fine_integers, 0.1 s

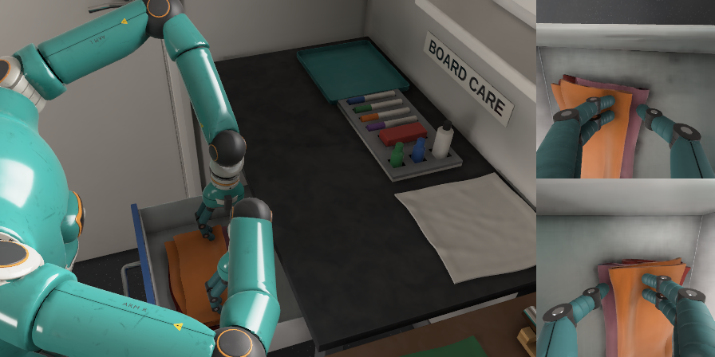R 424 -132 727, -17 1 -98, -98 -2 17, 44, tips 0 -31 146, 12 30 147, -12 30 147. L 440 61 726, -14 0 -99, 99 1 -14, 29, tips 0 24 146, 12 -23 147, -12 -23 147. Base. Camera 316 -735 1622, 21 70 -68, 96 -30 -1
42387,-13234,72719,21515,-21176,-1996,4443,0,-3149,14573,1151,2994,14690,-1151,3015,14665,44034,6134,72624,-21375,-21646,1488,2909,0,2360,14583,1151,-2258,14705,-1151,-2261,14682,0,0,0

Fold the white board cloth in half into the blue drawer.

42725,-13218,72762,21570,-21237,-1772,5137,0,-3575,14572,1152,3436,14689,-1152,3447,14664,44191,6073,72693,-21463,-21729,1239,3434,0,2686,14585,1151,-2528,14700,-1151,-2565,14682,7,10,1
